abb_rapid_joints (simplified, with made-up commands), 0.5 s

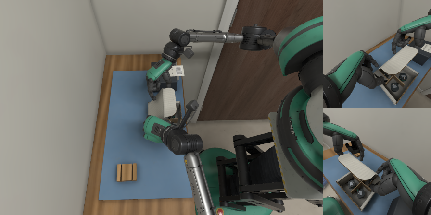R joints 18 52 -11 110 82 -66 5, 461 -198 133, -15 44 -88, 90 43 7, 21, tips 15 22 124, 15 72 125, 7 44 74, -10 40 66, -21 39 60. L joints 68 34 -79 111 44 -52 74, 457 -81 133, -9 -46 -88, -95 29 -6, 21, tips 17 -21 124, 15 -72 126, 6 -43 74, -10 -40 66, -21 -39 60. Torso joints 312. Base. Camera 437 240 799, 2 -50 -87, -100 -6 1
T_ROB_R: MoveAbsJ [17.6,51.6,-11.3,110.1,81.6,-65.6,4.8], v10, fine, tool0;
T_ROB_R: g_MoveTo 21.1;
T_ROB_R: Set_thumb [15.4,21.7,124.0];
T_ROB_R: Set_index [15.4,71.9,125.4];
T_ROB_R: Set_middle [6.6,43.7,74.3];
T_ROB_R: Set_ring [-9.8,40.2,65.8];
T_ROB_R: Set_little [-21.4,39.0,59.8];
T_ROB_L: MoveAbsJ [68.3,33.9,-78.9,111.0,44.1,-52.5,73.8], v10, fine, tool0;
T_ROB_L: g_MoveTo 21.4;
T_ROB_L: Set_thumb [16.7,-21.3,123.6];
T_ROB_L: Set_index [14.9,-71.9,125.6];
T_ROB_L: Set_middle [6.2,-43.5,74.0];
T_ROB_L: Set_ring [-9.7,-40.2,65.7];
T_ROB_L: Set_little [-21.1,-39.2,59.6];
Set_torso [312.3];
Set_base [0.0,0.0,0.0];

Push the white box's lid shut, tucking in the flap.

T_ROB_R: MoveAbsJ [4.1,50.8,-4.0,112.8,85.5,-56.1,-7.3], v150, fine, tool0;
T_ROB_R: g_MoveTo 25.9;
T_ROB_R: Set_thumb [17.4,18.7,124.0];
T_ROB_R: Set_index [14.4,74.8,125.4];
T_ROB_R: Set_middle [6.6,43.6,74.3];
T_ROB_R: Set_little [-21.2,39.0,59.9];
T_ROB_L: MoveAbsJ [60.9,37.0,-80.2,115.7,26.9,-46.1,78.6], v60, fine, tool0;
T_ROB_L: g_MoveTo 24.6;
T_ROB_L: Set_thumb [17.7,-19.3,124.5];
T_ROB_L: Set_index [14.9,-73.9,125.6];
T_ROB_L: Set_middle [6.1,-43.3,73.3];
T_ROB_L: Set_little [-20.9,-39.2,59.7];
Set_base [0.1,-0.1,0.0];
